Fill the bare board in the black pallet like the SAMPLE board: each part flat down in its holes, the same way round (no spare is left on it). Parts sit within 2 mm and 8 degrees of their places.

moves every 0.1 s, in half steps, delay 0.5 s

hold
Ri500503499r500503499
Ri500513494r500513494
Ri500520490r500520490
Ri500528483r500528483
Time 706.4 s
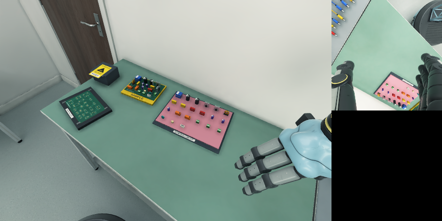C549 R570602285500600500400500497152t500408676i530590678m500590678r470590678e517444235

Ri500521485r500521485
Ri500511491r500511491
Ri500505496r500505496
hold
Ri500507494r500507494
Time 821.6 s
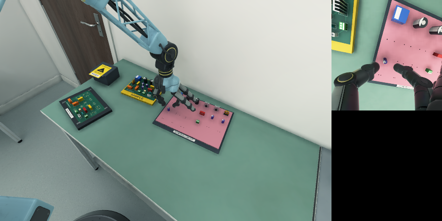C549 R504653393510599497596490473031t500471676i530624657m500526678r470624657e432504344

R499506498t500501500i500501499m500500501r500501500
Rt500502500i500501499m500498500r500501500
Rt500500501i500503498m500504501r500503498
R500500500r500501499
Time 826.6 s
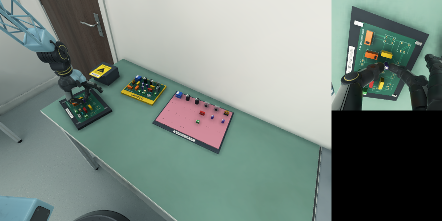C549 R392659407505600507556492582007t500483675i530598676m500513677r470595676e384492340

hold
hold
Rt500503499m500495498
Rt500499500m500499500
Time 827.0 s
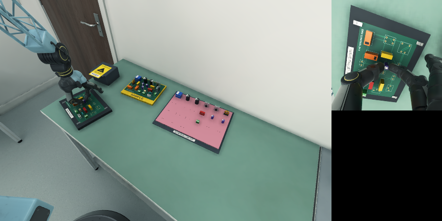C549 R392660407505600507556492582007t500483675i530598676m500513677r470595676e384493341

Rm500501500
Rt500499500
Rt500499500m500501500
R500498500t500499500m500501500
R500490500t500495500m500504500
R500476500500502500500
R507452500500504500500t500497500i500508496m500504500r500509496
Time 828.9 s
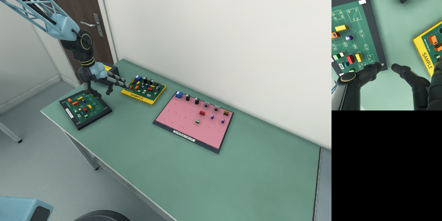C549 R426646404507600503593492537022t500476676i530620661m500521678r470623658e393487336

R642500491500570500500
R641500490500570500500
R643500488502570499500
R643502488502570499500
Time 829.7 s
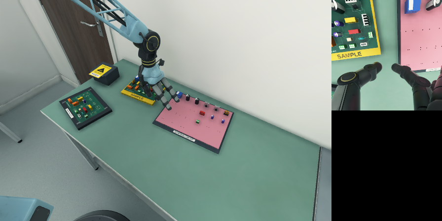C549 R488646400504600496575494434022t500476676i530625657m500522678r470623659e417503348

R641502490502568499500
R638504489502566499500
R628508488503564498500
R600518492503550498500
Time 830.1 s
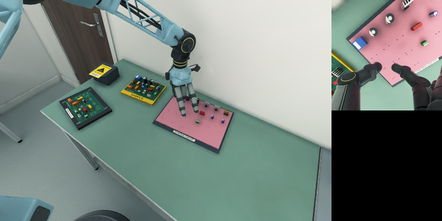C549 R520646398501600495530494405022t500476676i530625657m500522678r470623659e433517352

R568526494502532499500
R533524500502516499500
R510514501503506498500
R500504500
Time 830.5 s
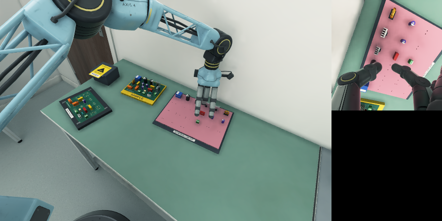C549 R551646395498600494477494403022t500476676i530625657m500522678r470623659e455535351

hold
hold
hold
hold
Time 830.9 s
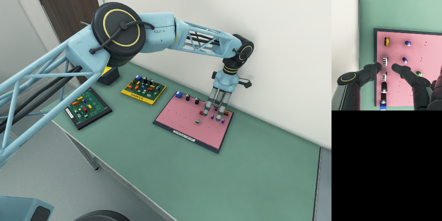C549 R567651394497600495451494413022t500476676i530625657m500522678r470623659e470550347

hold
R499508503t500502500m500498500r500502498
R499516503i500499501m500496499r500501499
R499520503t500501500i500500499m500500501r500502498
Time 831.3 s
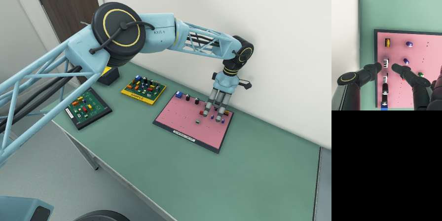C549 R567652394498600496451496413022t500476676i530625657m500522678r470623659e469549347

R500518500i500500499m500499500
R500514500t500503499i500498502m500495499r500501499
R500508500t500501500i500501500m500498500r500503497
Rt500503499i500498502m500495498r500502498
Rt500499501i500501499m500502501r500505496
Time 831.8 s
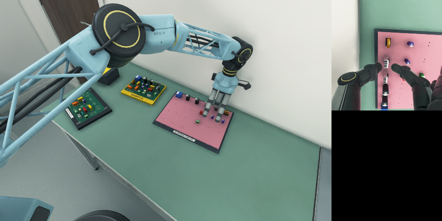C549 R567654394498600496451496413020t500477675i530624657m500520677r470622659e470550347

R500500500i500501499
hold
Rt500501500m500499500r500501499
Rt500505500m500495500
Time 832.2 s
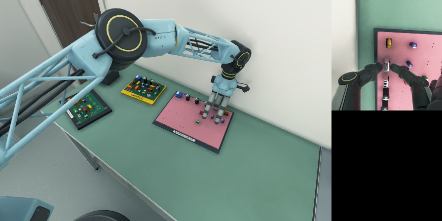C549 R567657395498600496451496413015t500479675i530624657m500517677r470621661e470552347

hold
Rt500505500m500495500
Rt500505500m500495500
Rt500501499m500497499
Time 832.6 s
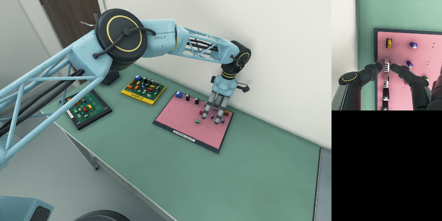C549 R567657395498600496451496413017t500478676i530625657m500519678r470625657e470552347

Rt500504498i500496503m500493497r500496503
Rt500506497i500493506m500488495r500493506
R500498500t500507497i500493506m500489495r500493506
R499494498t500508497i500492506m500488495r500492506
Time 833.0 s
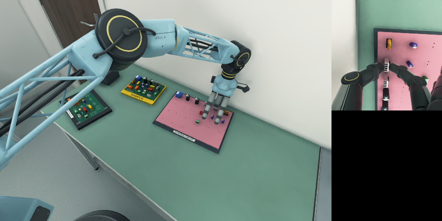C549 R567657395498600496451496413009t500482676i530625657m500515678r470625657e470552347

R499490498i500492506r500492506
R500484500i500492506r500492506
R498476501i500492505r500492505
R493462500500494500500i500492505r500492505
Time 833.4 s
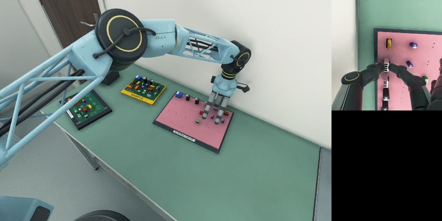C549 R567657395498600496451496413007t500483676i530621660m500513678r470621660e470552347

R480452499498484501500i500492505r500492505
R453464497498464501500i500492505r500492505
R425484499500442500500
R408494498500428500500e421424518
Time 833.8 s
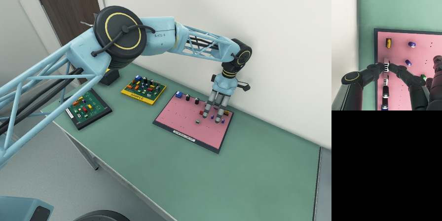C549 R567654394498600496451496413006t500484675i530611668m500513678r470611668e470551347

R400496496499422498500
R394500495497418499500
R388498496498414501500
R385498496498410501500
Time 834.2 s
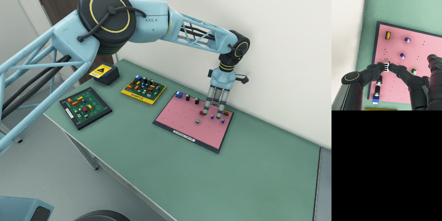C549 R560647394498600496469496405006t500484675i530601674m500513678r470601674e464542348

R384498494498408501500
R382498495498408501500
R382498495498408501500
R381498494498406501500
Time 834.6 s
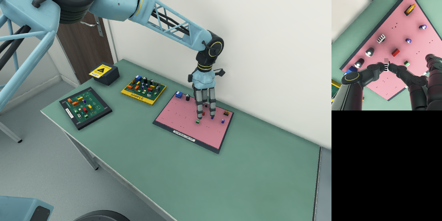C549 R537647393502600496529496405006t500484675i530599675m500513678r470599675e448524350

R381500494498406501500
R382498495498408501500
R382498495498408501500
R382498495499408503500
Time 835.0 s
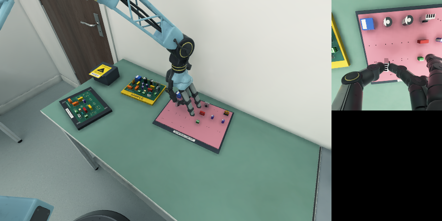C549 R512646392504600498584496447006t500484675i530599675m500513678r470599675e435506345

R384500494499408503500
R384500494499408503500
R384500494498408501500
R384498494500408500500
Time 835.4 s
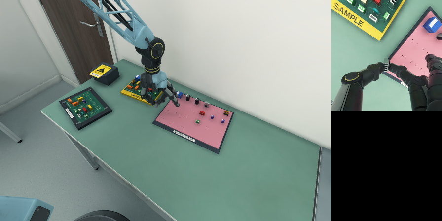C549 R486646391505600501599495516006t500484675i530599675m500513678r470599675e428493337

R382500495499408503500
R384500494499408503500
R385500496499408503500
R385502496499410503500
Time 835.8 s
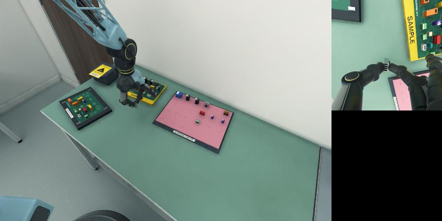C549 R460646390503600503564496577006t500484675i530599675m500513678r470599675e424485330

R389508494498414501500
R407520496500428500500
R431532497501446502500
R461532499499468503500
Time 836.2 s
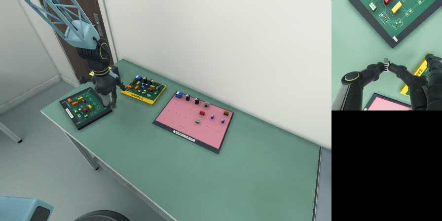C549 R434647389500600504497496600006t500484675i530599675m500513678r470599675e421480326

R486522500499488503500
R496512501
hold
hold
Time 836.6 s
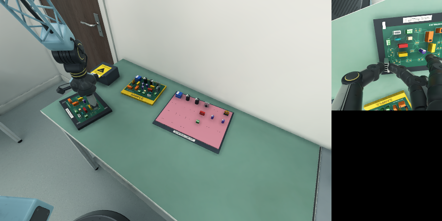C549 R412650388498600503441496581006t500484675i530599675m500513678r470599675e418480326

hold
hold
R501502502
R501506502501500502500
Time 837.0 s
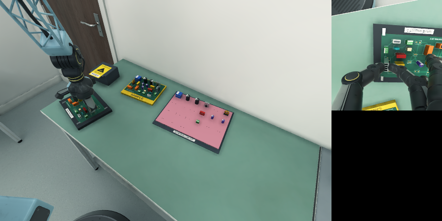C549 R408654388497600503433496574006t500484675i530599675m500513678r470599675e418484330

R501508502
R502508499
R500506500
R500506500
R500506500
R500506500
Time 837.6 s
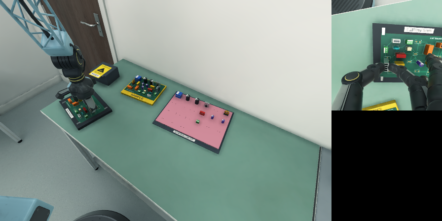C549 R409654388496600503433495574006t500484675i530599675m500513678r470599675e419484331

hold
hold
Rt500505499m500492497r500500499
Rt500501499m500498499r500500499
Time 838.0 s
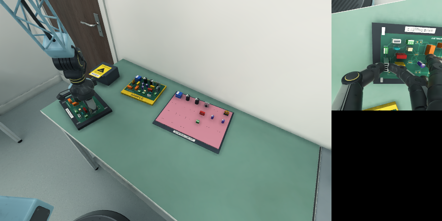C549 R409656388496600503433495574006t500484675i530599675m500513678r470599675e419485332

Rt500499500m500501500r500501500
Rr500501500
Rt500499500
R500498500t500499500m500501500
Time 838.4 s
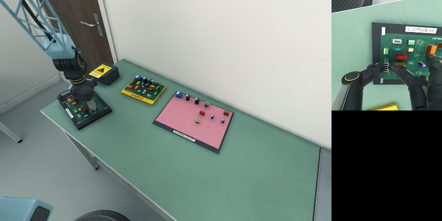C549 R409657388496600503433495574006t500484675i530599675m500513678r470599675e419486332

R500490500t500496500m500503500
R502480499t500494500i500510494m500507500r500509495
R509472499500502500500t500495500i500515491m500506500r500515491
R524470496500506500500t500498500i500515490r500515490
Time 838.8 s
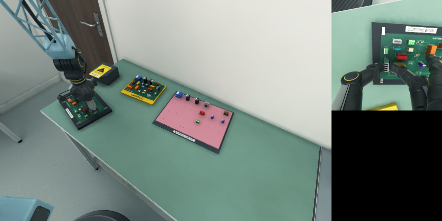C549 R409657388496600503433495574009t500482676i530599675m500515678r470600675e419486332

R558480493500516500500i500512491m500501500r500512491
R592492491500526500500i500509492r500510492
R621500488500532500500i500509492r500509492
R638500484500536500500
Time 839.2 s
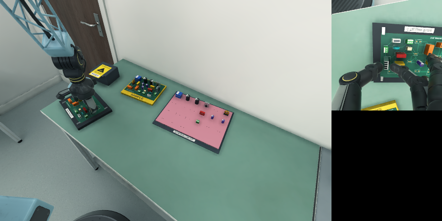C549 R409654388496600503434495575018t500478676i530604672m500519678r470604673e419484331

R644500483500540500500i500504497r500504497
R644500483499540498500
R645500485499538498500
R643500486500538500500
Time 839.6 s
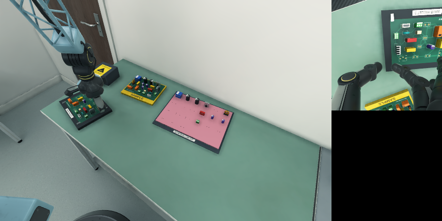C549 R424650386497600504445495583021t500477676i530619661m500521678r470619661e425481326

R645500485500540500500
R644500483499540498500
R642500484499538498500
R643500486501538497500
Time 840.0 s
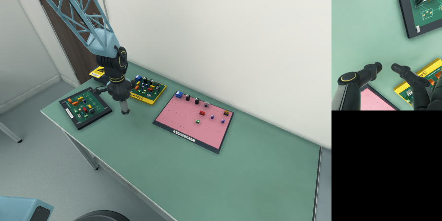C549 R456650383498600504472495596021t500477676i530625657m500521678r470625657e439483321

R645500485501540497500
R641500485500540500500
R639500483499538498500
R632502486501534497500
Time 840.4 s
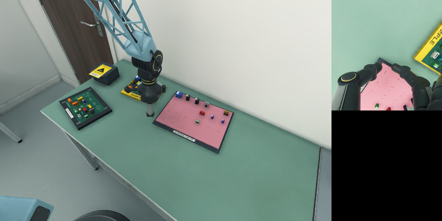C549 R487650379499600504502496600021t500477676i530624657m500521678r470625657e452487318

R601506490501526497500
R568508491501518497500
R537508498502510499500
R512506500
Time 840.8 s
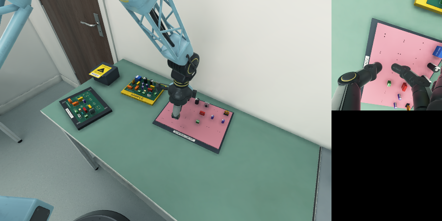C549 R519650376500600504532496595021t500477676i530624657m500521678r470625657e464494317

hold
hold
hold
hold
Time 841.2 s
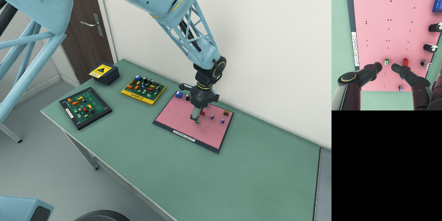C549 R539652374502600503548496587021t500477676i530624657m500521678r470625657e473503317

R501514497
R501526497
R502534499500502500500
R500532500
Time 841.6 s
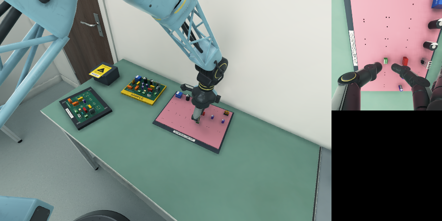C549 R540652374502600504549496587021t500477676i530624657m500521678r470625657e474504317

R499524498
R500514500
R500508500
hold
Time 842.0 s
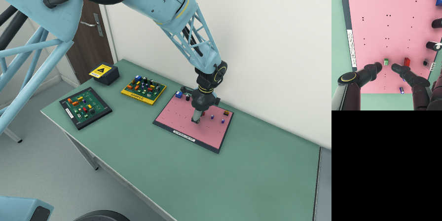C549 R540656374502600504549496587021t500477676i530624657m500521678r470625657e475505317

hold
Rt500501500m500498500
Rt500505500m500495500
Rm500495500
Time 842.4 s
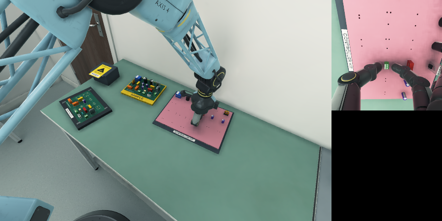C549 R540661373502600504550496587021t500477676i530624657m500521678r470625657e477509319

R500498500m500495500
Rt500505500m500495500
Rm500495500
Rt500505500m500494500
Rt500502499m500496498
Rt500504498i500495504m500491496r500497503
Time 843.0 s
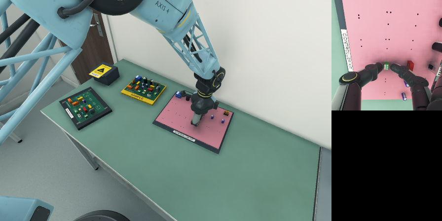C549 R540661374502600504550496587014t500480676i530624657m500518678r470625657e477509319

Rt500507497i500493506m500488494r500492507
R500496500t500507497i500492506r500491508
R500492500t500508497i500492506m500488495r500491507
R500484500i500492506r500492506
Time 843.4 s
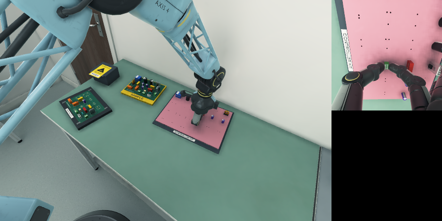C549 R540661374502600504550496587008t500483676i530624657m500514679r470625657e477509319

R498474501i500492505r500493505
R491452501i500492505r500493505
R478438503i500492505
R447448506500502500500i500492505r500498501
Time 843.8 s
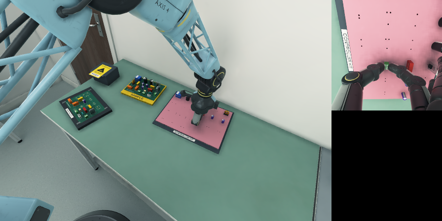C549 R540660374502600504550496587006t500483676i530617663m500513678r470617664e477509319

R415470512500506500500i500492505
R387488516498508501500i500493504r500501499
R368496517498508501500r500497501
R361498517498508501500
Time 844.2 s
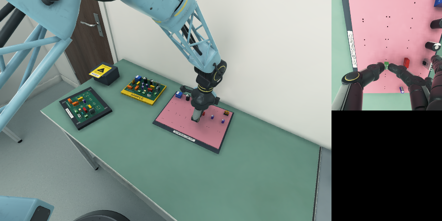C549 R539652374502600504550495587006t500483676i530607670m500513678r470608670e474505317

R359498518498508501500r500495503
R360500519498508501500r500494503
R360500519500508500500
R359500518500508500500
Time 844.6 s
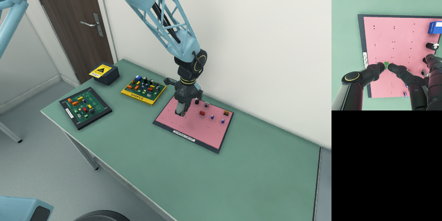C549 R518647376502600504554495584006t500484676i530598675m500513678r470607671e463494318

R359498518498508501500i500499500r500497501
R360500519498508501500r500497501
R360500519499508503500
R359500518499508503500i500499500r500498501
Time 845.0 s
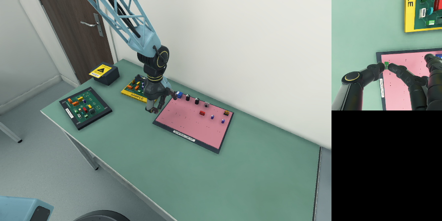C549 R487647380503600504559495581006t500484676i530597676m500513678r470600674e445486322

R361500517500508500500
R359500518500508500500
R359500518499508503500
R362500518499508503500
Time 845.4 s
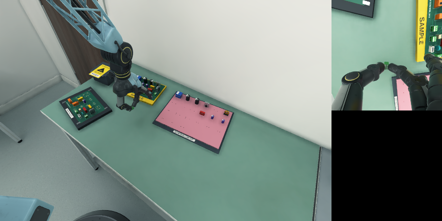C549 R456647385503600504564495577006t500484676i530596676m500513678r470596676e426482326

R362504518500508500500
R363514517500508500500
R372526516500506500500
R404540514501506502500
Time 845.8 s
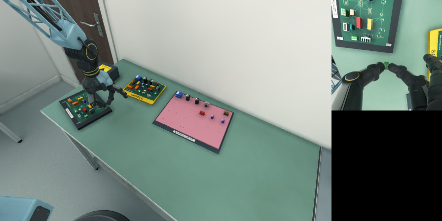C549 R425647388503600503569496572006t500484676i530595676m500513678r470594677e406480328

R436548508
R469538504
R488522500
hold
